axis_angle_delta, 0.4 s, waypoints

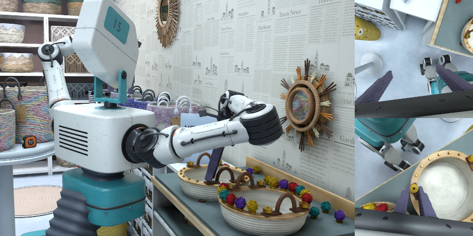R 300 -234 910, -11 24 -97, 90 43 0, 24. L 327 296 1156, 0 0 -100, 0 -100 0, 128. Base. Camera -646 -1027 1274, 70 70 -14, 71 -70 2

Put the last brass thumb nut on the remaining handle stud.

right position: 0.1 0.1 -0.1; rotation: 0.25 -0.29 -0.93 0.1; gripper: 3.9
left position: 0.0 0.0 0.0
base: 0.0 0.0 0.0
